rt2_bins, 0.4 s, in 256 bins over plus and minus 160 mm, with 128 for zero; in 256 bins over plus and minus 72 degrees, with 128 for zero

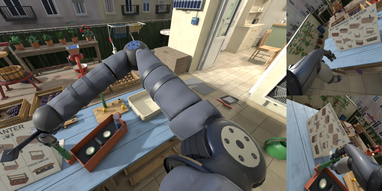R 519 42 245, 1 2 -100, 90 43 2, 9, tips 14 33 124, 24 58 126, 6 57 125, -10 43 56, -22 42 51. L 392 431 338, 0 0 -100, -100 -10 0, 58, tips 15 -10 125, 23 -83 125, 6 -83 125, -10 -40 66, -22 -39 59. Base. Head -46 40. Camera 109 -61 681, 53 -55 -65, -72 -69 0

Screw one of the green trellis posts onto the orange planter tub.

0 128 128 127 128 128 128 217 127 111 133 130 141 132 128 135 130 128 128 128 128 128 128 128 128 128 128 128 128 100 128 128 128 128 128 128 128 128 128 128 128 128 128 128 128 128 128 128 128 128
